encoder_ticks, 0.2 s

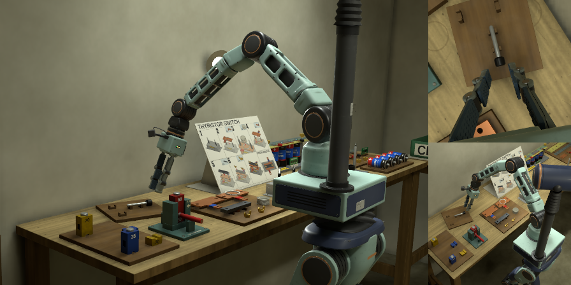R joints 15 50 21 89 4 35 -76, 627 81 87, 15 31 -94, 94 -34 4, 36. Torso joints 407. Base. Camera -727 1470 581, 61 -77 -17, -78 -63 3
2220,2612,2290,3059,2096,2450,1184,36,407,0,0,2048

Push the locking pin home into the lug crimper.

2211,2632,2287,3054,2092,2428,1187,36,407,0,0,2048
